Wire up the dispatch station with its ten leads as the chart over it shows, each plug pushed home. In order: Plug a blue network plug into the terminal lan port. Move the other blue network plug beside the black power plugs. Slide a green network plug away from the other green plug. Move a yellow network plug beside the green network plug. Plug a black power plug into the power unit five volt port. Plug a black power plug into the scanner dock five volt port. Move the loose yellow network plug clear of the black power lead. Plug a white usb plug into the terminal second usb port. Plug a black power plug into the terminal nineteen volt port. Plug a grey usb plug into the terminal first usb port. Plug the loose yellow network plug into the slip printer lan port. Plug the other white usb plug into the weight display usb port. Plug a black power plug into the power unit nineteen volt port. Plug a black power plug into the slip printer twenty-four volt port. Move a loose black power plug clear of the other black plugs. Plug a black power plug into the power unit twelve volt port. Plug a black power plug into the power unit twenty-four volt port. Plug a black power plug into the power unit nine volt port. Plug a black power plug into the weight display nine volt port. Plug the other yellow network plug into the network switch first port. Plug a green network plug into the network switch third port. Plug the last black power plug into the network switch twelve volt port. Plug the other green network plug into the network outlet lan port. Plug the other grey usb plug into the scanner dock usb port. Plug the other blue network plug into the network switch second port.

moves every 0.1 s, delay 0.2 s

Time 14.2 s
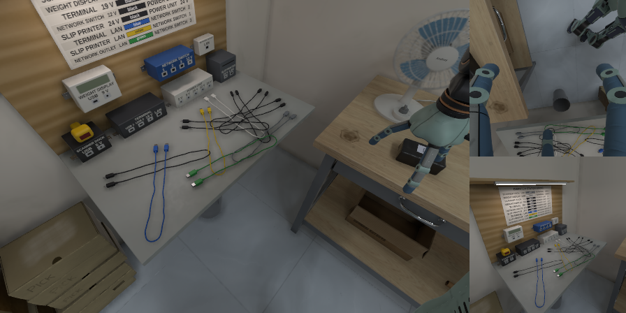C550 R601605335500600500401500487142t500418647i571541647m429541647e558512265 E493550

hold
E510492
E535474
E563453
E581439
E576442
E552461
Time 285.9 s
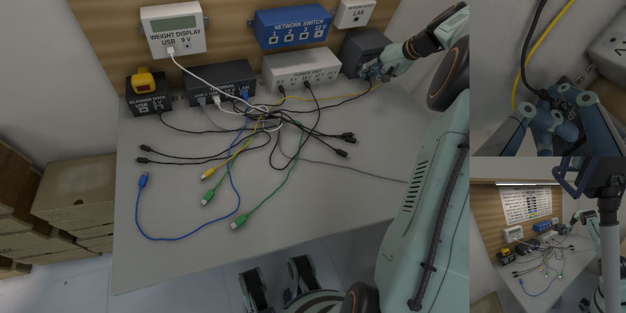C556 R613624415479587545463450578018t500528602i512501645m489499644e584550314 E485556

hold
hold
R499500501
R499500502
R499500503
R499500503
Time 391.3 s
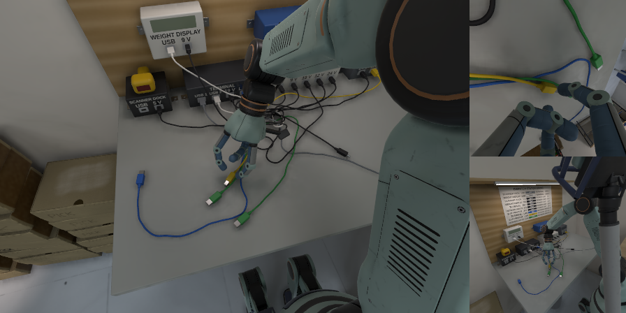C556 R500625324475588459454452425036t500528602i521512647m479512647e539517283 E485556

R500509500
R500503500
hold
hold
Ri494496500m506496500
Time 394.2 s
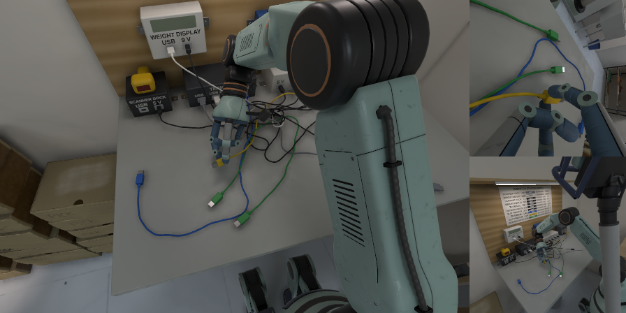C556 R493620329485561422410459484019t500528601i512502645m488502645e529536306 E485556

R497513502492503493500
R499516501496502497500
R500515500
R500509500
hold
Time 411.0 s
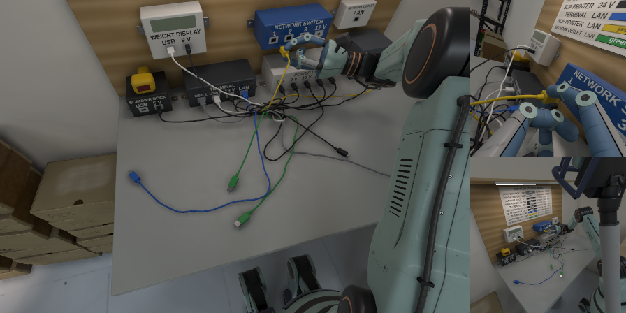C556 R535591395404499528528508596019t500528602i512500645m488502645e568541312 E485556

R496499507
hold
hold
hold
R500500500
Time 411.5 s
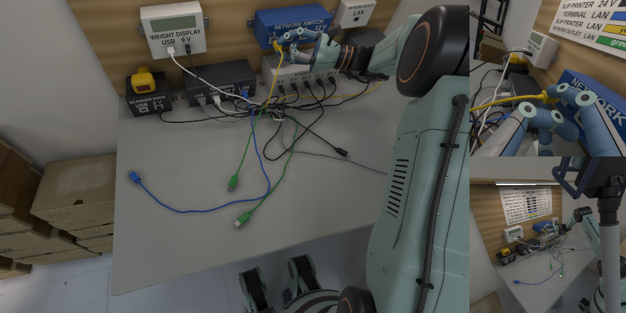C556 R531589398404499528528509596019t500528602i512500645m488502645e566541312 E485556

hold
R500500500499500500500
hold
R500500500499501500500
R500500500498502500500
R499500501
R499500501499501500500
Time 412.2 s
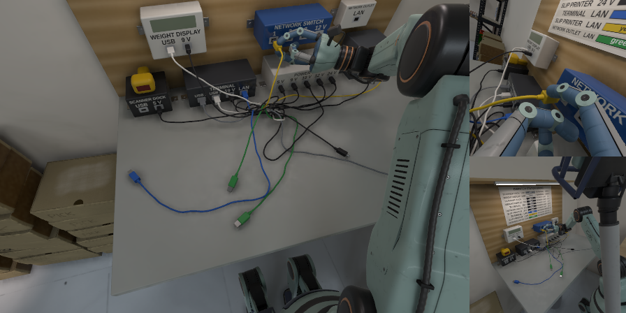C556 R531589398404499529529510595019t500528602i512500645m488502645e566541312 E485556

R500501502
R500500502
R499500503
R499500503
R499500503
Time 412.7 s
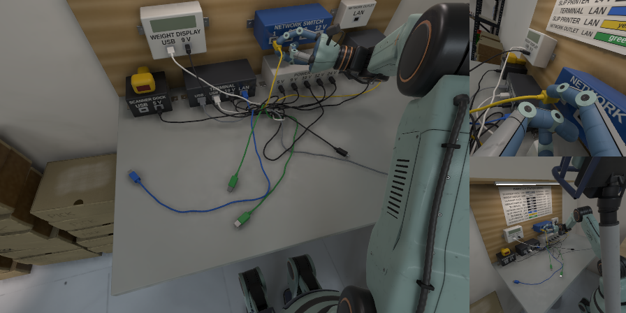C556 R531589399405500531530512595019t500528602i512500645m488502645e566540312 E485556

R499500503
R499500504
R499500504
R499500504
R498500504
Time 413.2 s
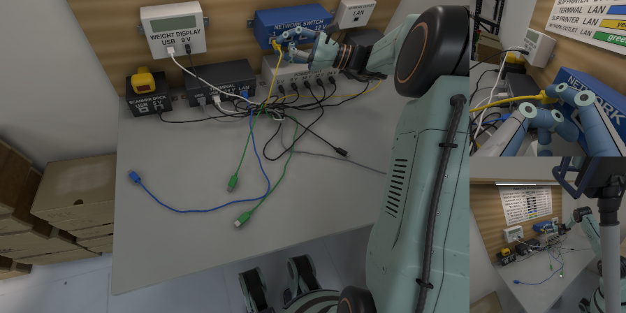C556 R530589400405500530530512595019t500528602i511498644m487500644e566541313 E485556

hold
hold
R499501502
hold
hold
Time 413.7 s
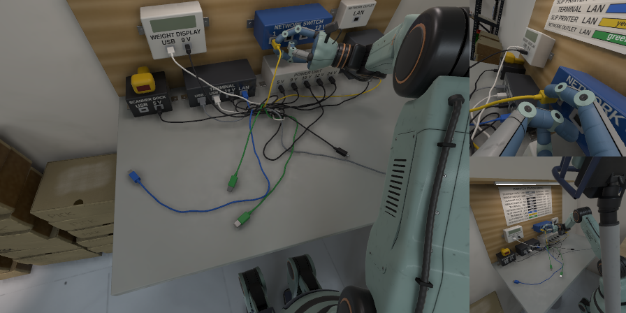C556 R530589401405500530530512595019t500528602i511497644m487499644e566542313 E485556

hold
R500499503
R500499505
R497500505
R495500506
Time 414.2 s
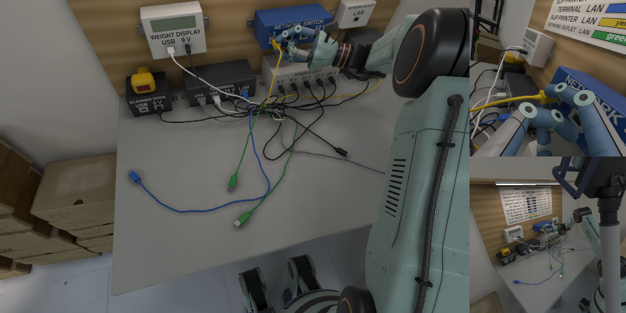C556 R530589401405500530530512595019t500528602i511497644m487499644e566542313 E485556

R497500507
R499500508
R497500506
R495500504
R496500504
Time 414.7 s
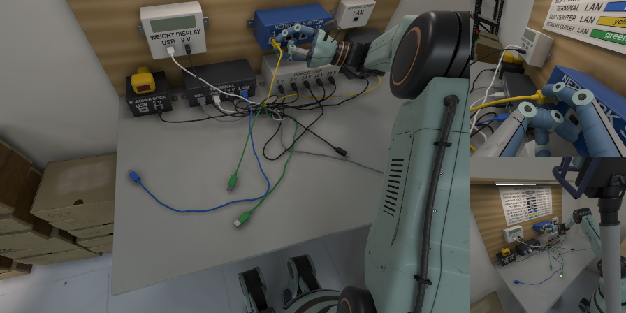C556 R530589403405500530530512595021t500528602i510493642m486495643e566543315 E485556

R498501505
hold
hold
R497500504
hold
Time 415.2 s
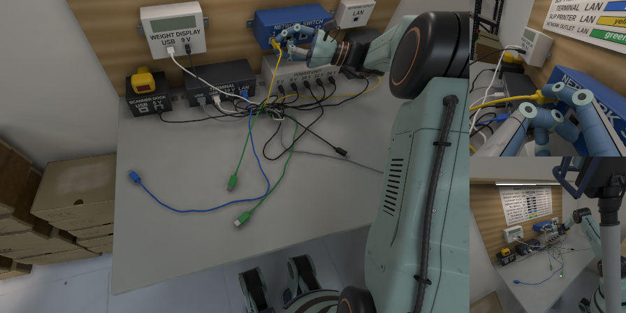C556 R530589403405500530530512595021t500528601i510493642m486495643e566543315 E485556

hold
R498500505
hold
R497501505
R495501505
R496500505
R499500505
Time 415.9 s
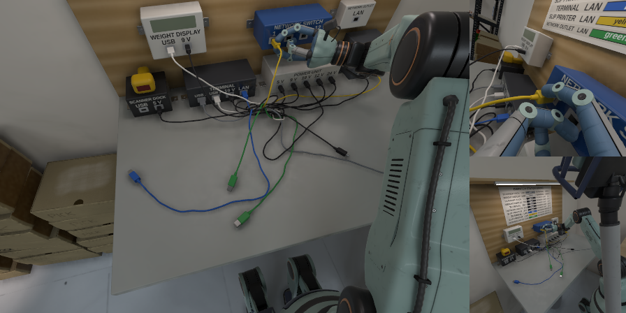C556 R530589404405500530530512595021t500528602i510493642m486495643e566544315 E485556

R498500505
R496500503
hold
R498500503
R499501503
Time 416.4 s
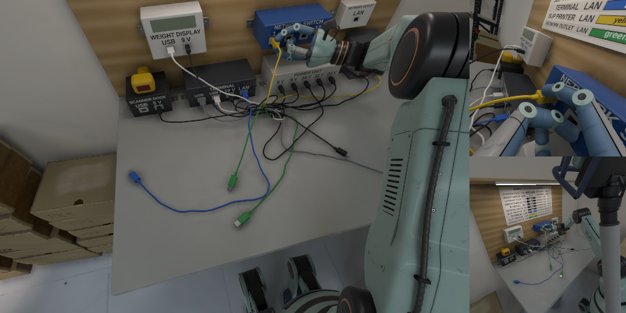C556 R530589404405500530530512595021t500528601i510493642m486495643e565544315 E485556

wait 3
R498500503
R498500504
R498500505
hold
R498501505
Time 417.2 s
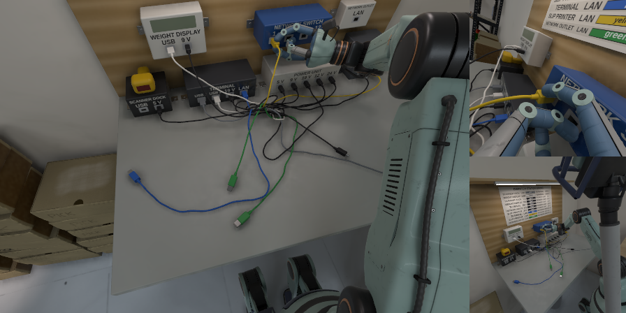C556 R530589404405500530530512595021t500528602i511493642m487495643e565544315 E485556

R498501504
R499500500
R500500496
R500500496
hold
hold
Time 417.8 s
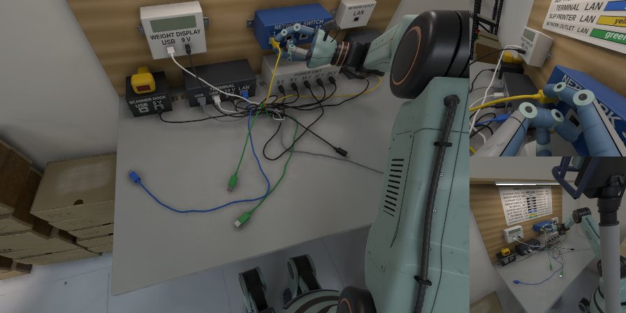C556 R530589403405500531530512595019t500528602i511496644m487498644e566543314 E485556

hold
Ri510506499m490506499
Rt500500501
Ri510506499m490506499
Ri511508501m490507501
Ri504507502m498506502
Ri499506503m502505503
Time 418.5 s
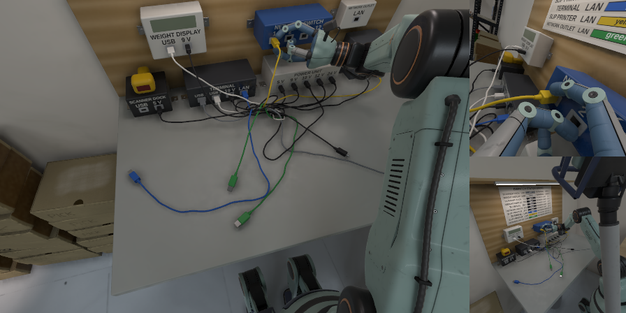C556 R530589403405500531530512595030t500528602i519502642m479504643e565543314 E485556

Ri494508504m504502502
Ri489510503
Ri488512502
Ri491513502
Ri498513501
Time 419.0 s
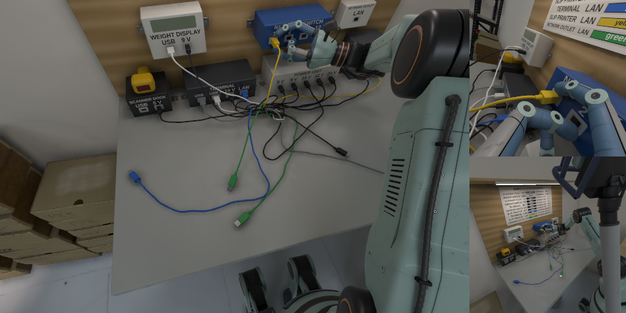C556 R530589402405499531530511595033t500528602i519508646m479511646e565542314 E485556

R499502502i507512501
R500502501i509509499
R509501496500500499500i510505498
R521499490501499497500i512502497
R531497481506498491500i511498499
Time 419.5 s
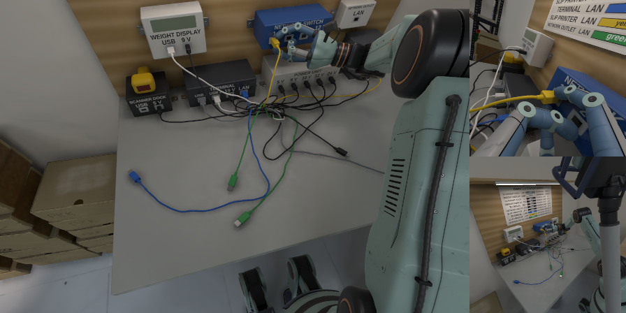C556 R530589402405499530530511595031t500528602i515511646m479510646e566542314 E485556

R535494474512497484500i501497501
R529494470516495480500i495498503m501501501
R519497468518494478500
R508499466520493478500i495499501
R502500465521492478500
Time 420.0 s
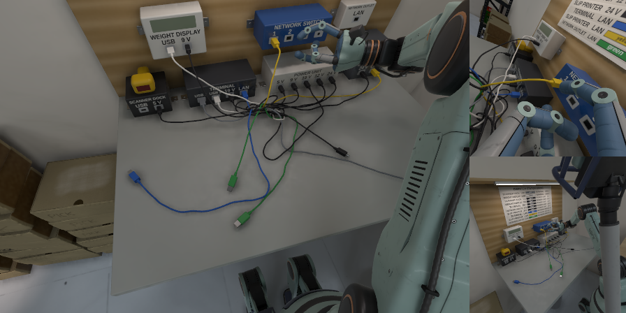C556 R544588391405514528527490596037t500528603i525512646m479511646e570535306 E485556

R499501464522490477500
R499501465522489477500
R498501465520487478500
R497501466519485478500
R494504469518484479500
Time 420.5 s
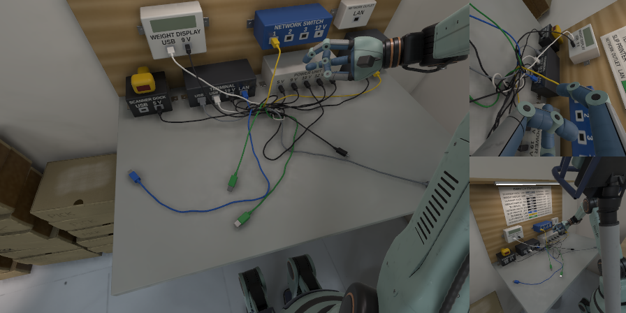C556 R547588372413542525500447585034t500528602i520511647m480511647e564521290 E485556

R490506472516483481500
R486508476514480482500
R482510479513478483500
R480511482511478485500
R478512484510477486500
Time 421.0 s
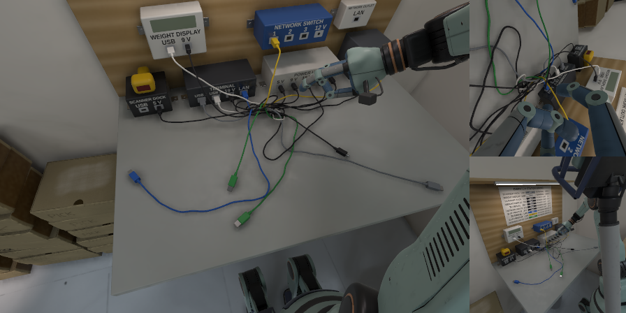C556 R543592356426565518454431556033t500528602i520511647m480511647e555513275 E485556

R478513485509476488500
R477513484509475489500
R477513484508474489500
R477513484507474490500
R478513484506474492500
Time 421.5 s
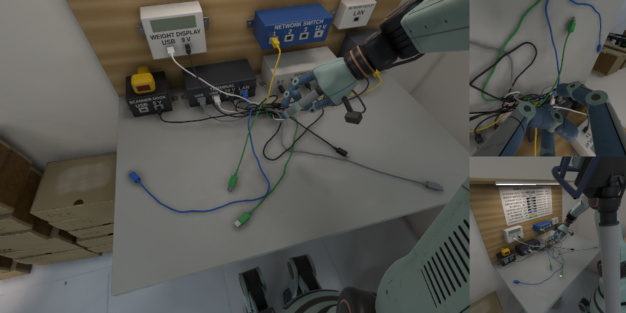C556 R532599346439579502422440514033t500528603i520511647m480511647e550511269 E485556

R477513484505472493500
R477513484503472494500
R477513484503472495500
R477513484502472496500
R477513484501471497500
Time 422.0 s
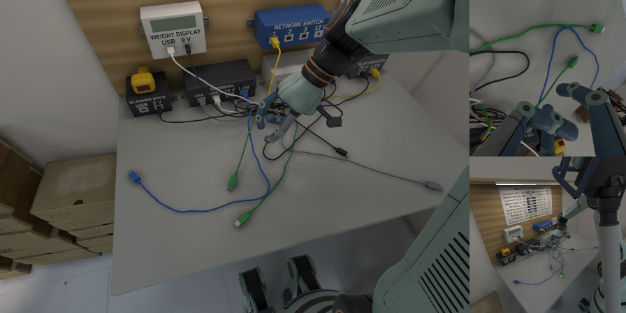C556 R520606337456588484418453466033t500528603i520511647m480511647e547511270 E485556

R477514484500471498500
R477514484499472500500
R478513485498473501500
R480512486497475501500
R484510489497481501500
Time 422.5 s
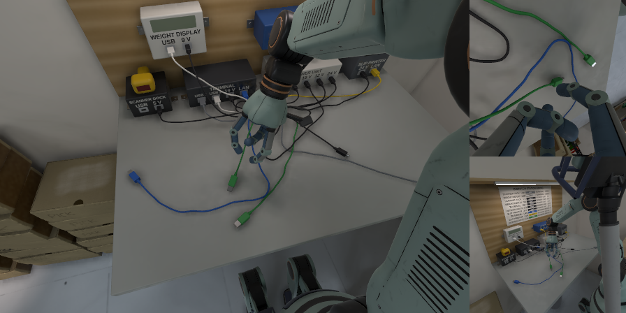C556 R508614328474591466446457427033t500528602i520511647m480511647e543513276 E485556

R490506493498487501500
R495503496499493501500
hold
hold
hold
